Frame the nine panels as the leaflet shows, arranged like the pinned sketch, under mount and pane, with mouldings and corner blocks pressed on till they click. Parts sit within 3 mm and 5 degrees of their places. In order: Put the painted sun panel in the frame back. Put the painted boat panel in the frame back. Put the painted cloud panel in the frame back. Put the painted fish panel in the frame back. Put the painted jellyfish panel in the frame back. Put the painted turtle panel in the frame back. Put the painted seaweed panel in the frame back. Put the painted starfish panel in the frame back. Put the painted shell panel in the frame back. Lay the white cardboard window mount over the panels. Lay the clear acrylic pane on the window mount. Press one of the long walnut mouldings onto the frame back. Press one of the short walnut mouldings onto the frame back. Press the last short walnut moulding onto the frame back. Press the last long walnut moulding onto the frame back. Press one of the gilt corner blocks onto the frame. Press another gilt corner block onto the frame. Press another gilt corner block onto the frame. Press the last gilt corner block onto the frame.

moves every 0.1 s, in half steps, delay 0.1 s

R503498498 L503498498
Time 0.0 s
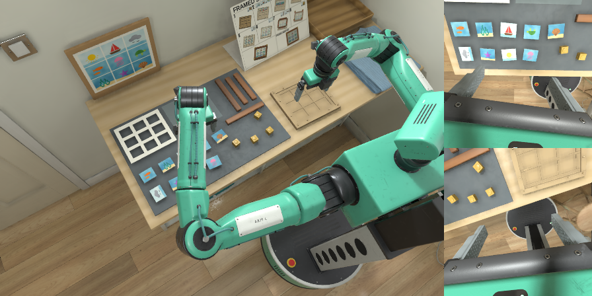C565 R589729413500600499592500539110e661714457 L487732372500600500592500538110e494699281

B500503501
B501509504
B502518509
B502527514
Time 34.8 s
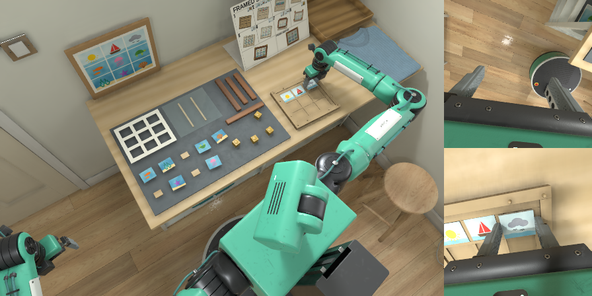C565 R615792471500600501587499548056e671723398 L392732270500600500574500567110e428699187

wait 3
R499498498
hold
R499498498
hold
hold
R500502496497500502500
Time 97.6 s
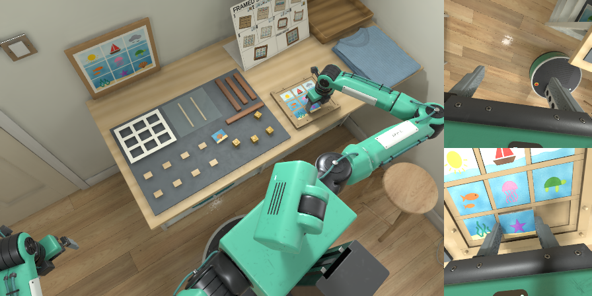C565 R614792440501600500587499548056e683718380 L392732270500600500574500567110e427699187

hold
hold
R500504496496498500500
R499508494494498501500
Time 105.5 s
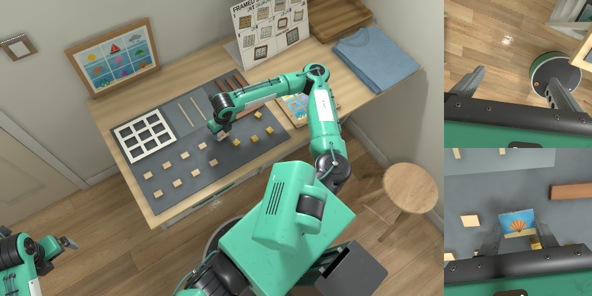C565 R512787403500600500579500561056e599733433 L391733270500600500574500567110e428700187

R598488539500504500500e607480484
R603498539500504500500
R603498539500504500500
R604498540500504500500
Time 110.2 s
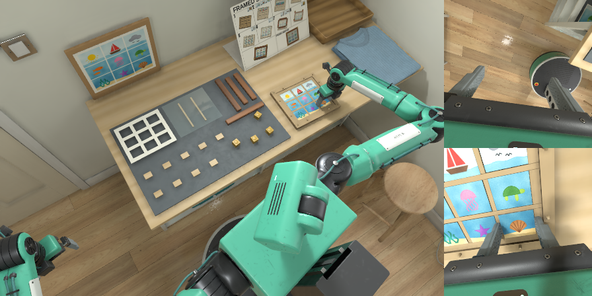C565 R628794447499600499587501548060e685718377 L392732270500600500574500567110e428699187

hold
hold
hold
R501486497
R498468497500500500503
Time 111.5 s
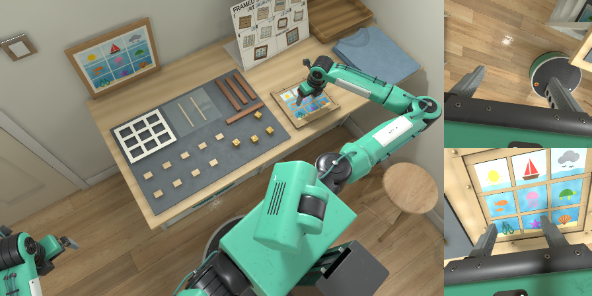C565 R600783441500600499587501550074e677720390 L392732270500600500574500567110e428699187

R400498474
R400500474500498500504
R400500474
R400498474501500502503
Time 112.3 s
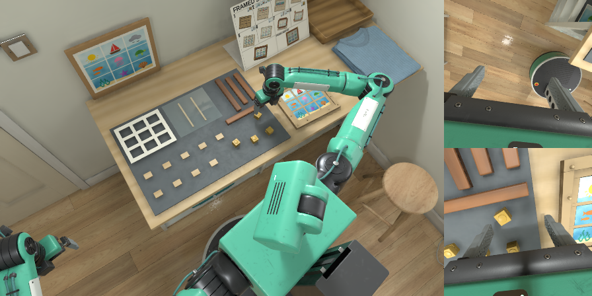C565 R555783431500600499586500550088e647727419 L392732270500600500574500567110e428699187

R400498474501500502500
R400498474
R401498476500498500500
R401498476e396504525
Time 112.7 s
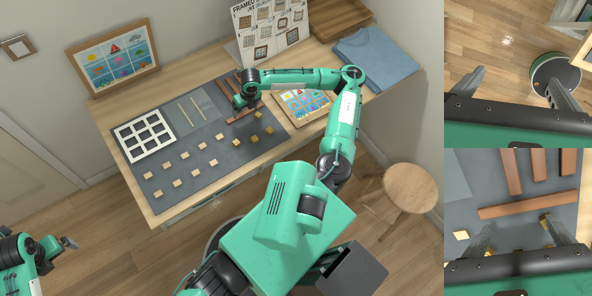C565 R532783425500600499586500551092e625730429 L392732270500600500574500567110e428699187

R400498474e395498519
R402498473
R403498475501498502500
R401498476
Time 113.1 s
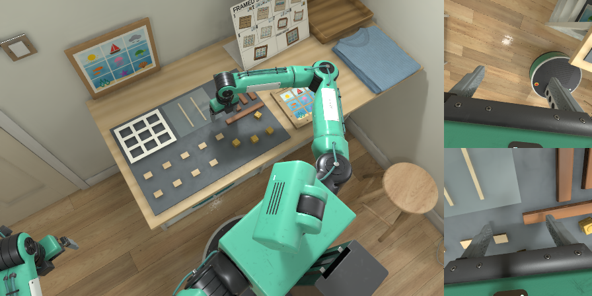C565 R509783420501600499586500551092e601730434 L392732270500600500574500567110e428699187

R401498476
R403498475
R403498475e400500481
R403498475501498502500e401496476
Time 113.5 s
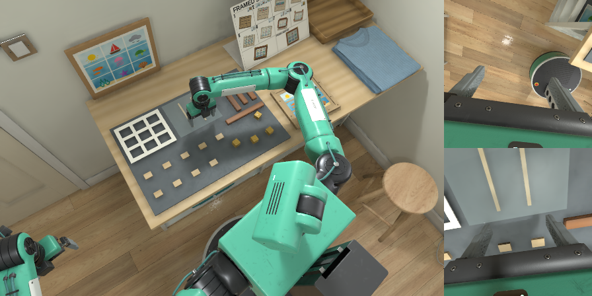C565 R487783415501600499585500552092e578732432 L392732270500600500574500567110e428699187

R401498476e400498469
R401498476e401498464
R403498475e401498457
R404498476e405498450
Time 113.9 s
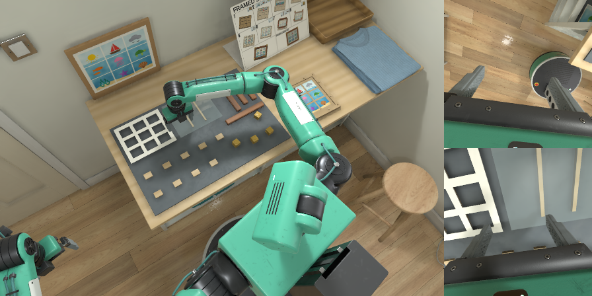C565 R464783409501600500585500553092e555731426 L392733270500600500574500567110e428700187

R404498476501498502500e405498443
R404502476e405498436
R408506479e408500429
R419512481e420498429
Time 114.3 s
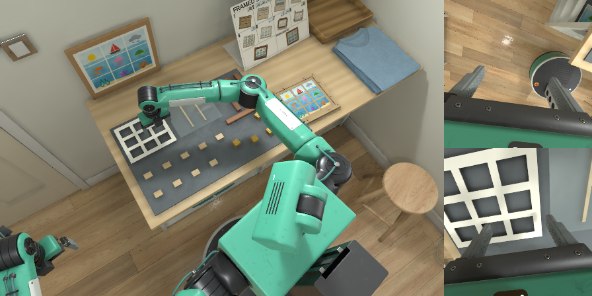C565 R441783404501600500585500553092e534730414 L392732270500600500574500567110e428699187

R448520487
R478522495
R497514502
hold
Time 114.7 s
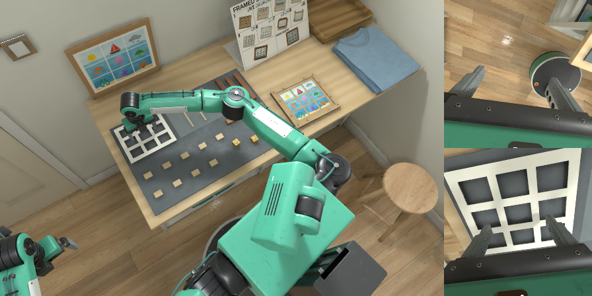C565 R429787401501600500584499554092e522731403 L391732270500600500574500567110e428699187

hold
hold
R502498499
hold
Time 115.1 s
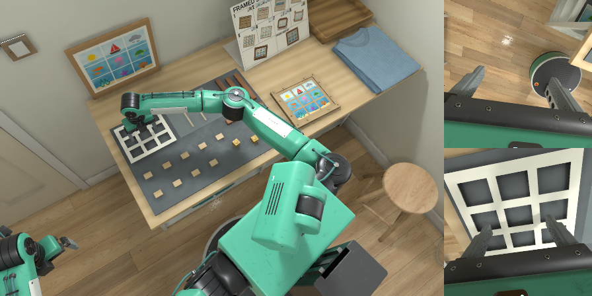C565 R428788401500600500584500554092e522731403 L392732270500600500574500567110e428699187

R503506501
R503518505
R503524505
R504526502
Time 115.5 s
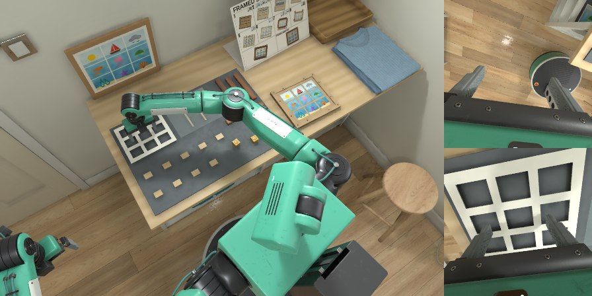C565 R428790402500600500585500553092e522732403 L392732270500600500574500567110e428699187

R503518501
R503506501
hold
R503498501500502500483
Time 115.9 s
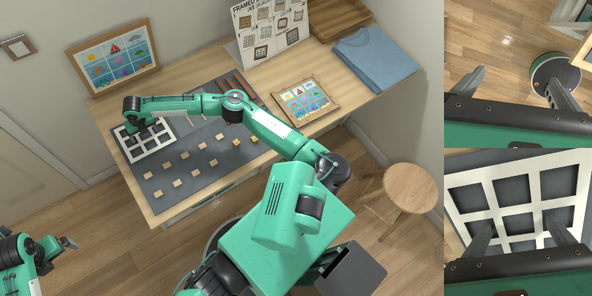C565 R428794402500600500584500554092e522734402 L392732270500600500574500567110e428699187

hold
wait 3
R503498498500500500497
hold
hold
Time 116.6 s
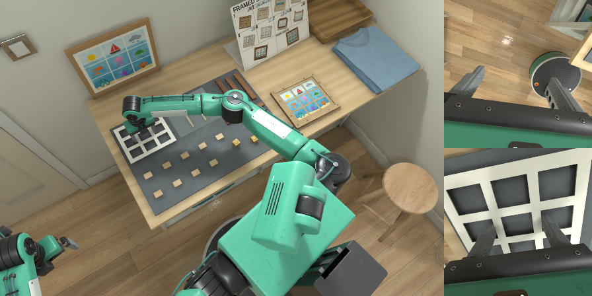C565 R428794402500600500585500553078e522734402 L392732270500600500574500567110e428699187

hold
hold
hold
R505498501
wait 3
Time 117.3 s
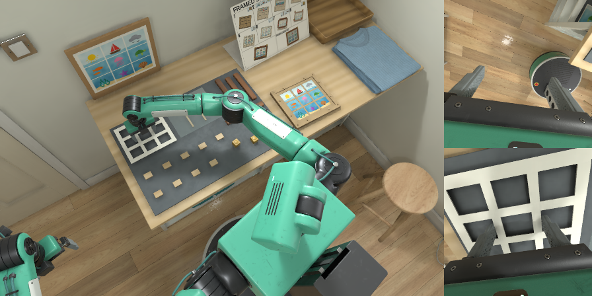C565 R429794402500600500585500553078e522734402 L392732270500600500574500567110e428699187

R504482500
R510466501
R533450508
R559446516
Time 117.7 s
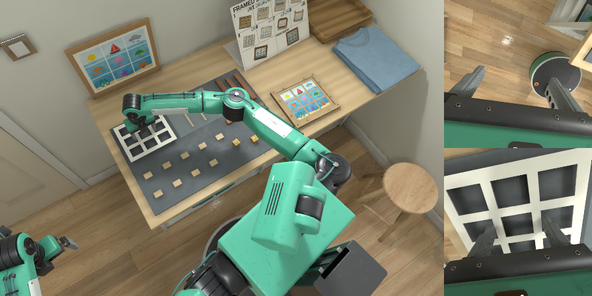C565 R430789402500600500585500553078e523733403 L391732270500600500574500567110e428699187

R583460525498500501500e572482564
R600480531
R607494531
R606498529
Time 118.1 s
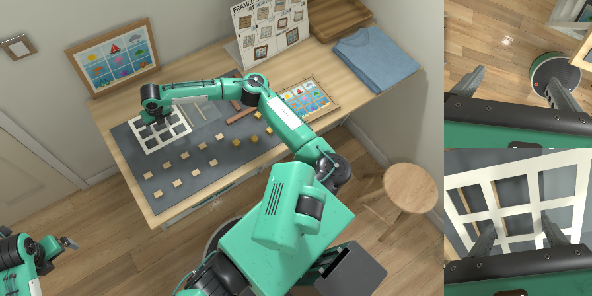C565 R449782408499600500585500553078e539729417 L392732270500600500574500567110e428700187

R606500529499502498500
R606500529e595500541
R607500531
R607498531
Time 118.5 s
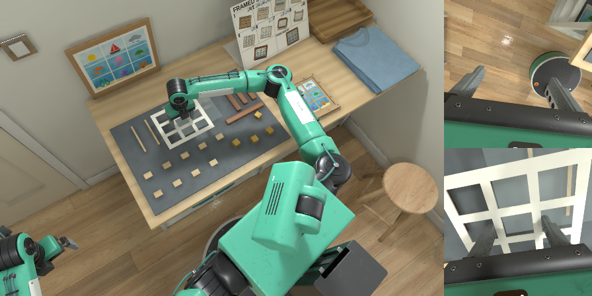C565 R472783414500600500585500552078e561731428 L392732270500600500574500567110e428700187

R606500529
R606500529
R607500531499502498500e602498511
R607500531e604492505
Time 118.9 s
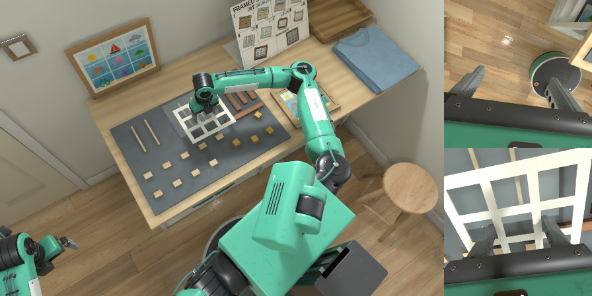C565 R495783420500600500585500552078e584731433 L392732270500600500574500567110e428700187

R606500529
R606498529
R605498530
R605500530500502500500
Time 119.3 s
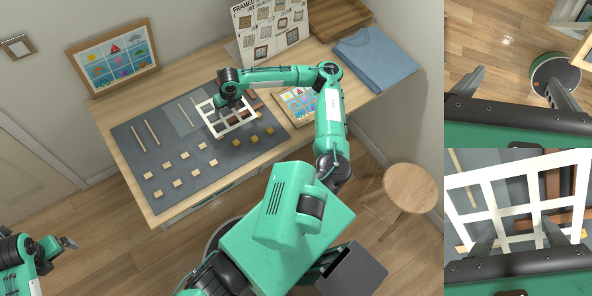C565 R518782427500600500586500551078e608730433 L392732270500600500574500567110e428700187

R604500529
R604498529
R604498529e595486464
R604498529e592486459
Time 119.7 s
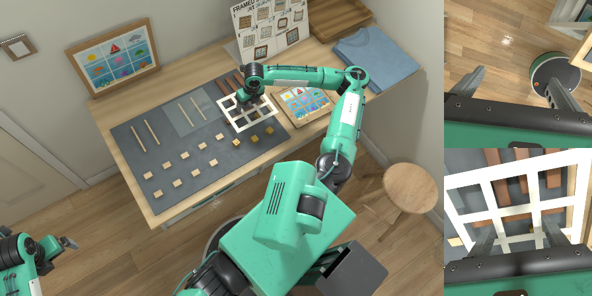C565 R541783433499600500586501551078e631729427 L392732270500600500574500567110e428700187

R604498529501502497500e584486457
R604500529
R604500529
R604500529
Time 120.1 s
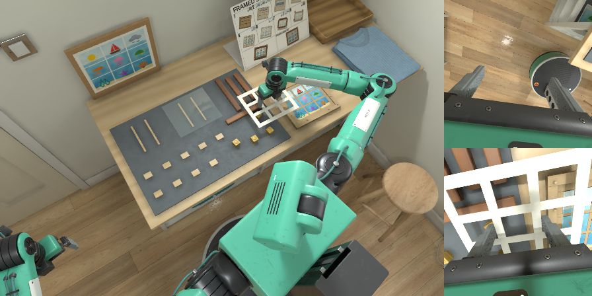C565 R564783440500600500587500550078e651726416 L392732270500600500574500567110e428699187

R604498529
R604498529500502500500
R604498529
R603502527
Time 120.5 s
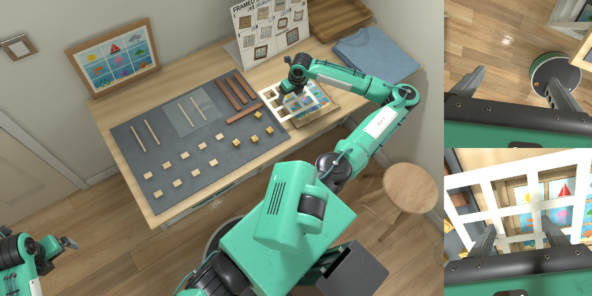C565 R587783446500600500587500549078e667723403 L392732270500600500574500567110e428699187

R595514527
R582526523e529496464
R552530513e515502479
R522528505
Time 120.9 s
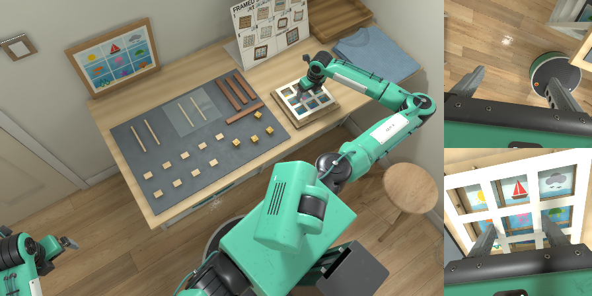C565 R607787451500600500587500549078e676721392 L392732270500600500574500567110e428699187

R505518501
hold
R501498497
hold
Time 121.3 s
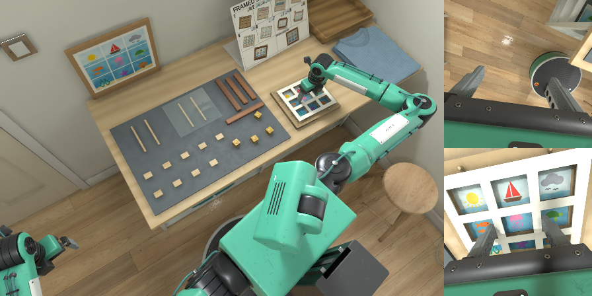C565 R608790452500600500587500549078e676721391 L392732270500600500574500567110e428699187

hold
hold
R499498498
R496498498
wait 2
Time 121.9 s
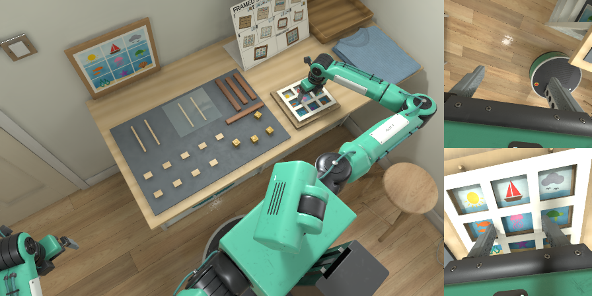C565 R608790452500600500587500549078e676721391 L392732270500600500574500567110e428699187

hold
R501502495497500499500
R500506493496500500500
R500508496
R501510497
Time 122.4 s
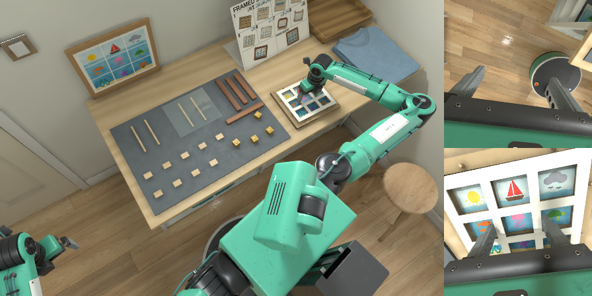C565 R607791451500600498587501549078e676721392 L392732270500600500574500567110e428699187

R502508499
R500504500
R501502502
R503500505
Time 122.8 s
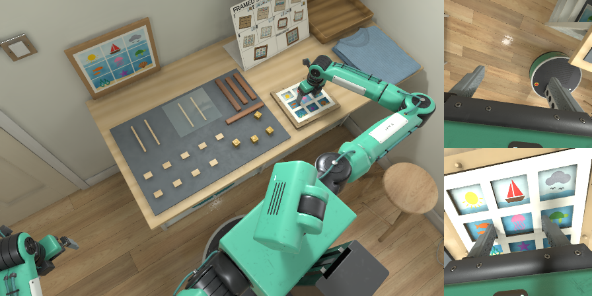C565 R607793451500600498587501549078e676721392 L392732270500600500574500567110e428699187

R504502502
R500504500502500499500
hold
R501500497503500501500
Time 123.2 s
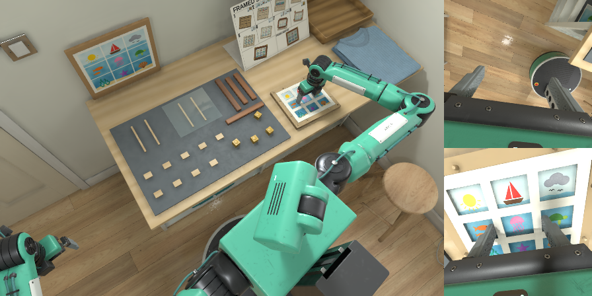C565 R608794452501600498587500549078e676721392 L392732270500600500574500567110e428699187

R502500499
hold
hold
R499498498500500500514
